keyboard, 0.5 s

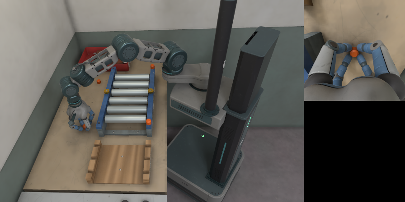R -386 913 755, 0 100 0, -67 0 74, 27, tips 0 -23 158, 23 0 158, 0 23 158, -23 0 158. Base. Camera 933, -4 71 71, 100 5 0

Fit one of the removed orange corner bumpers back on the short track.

> x24 thumb 0 23 -13 index -32 0 -21 middle 0 -32 -21 ring 31 0 -20
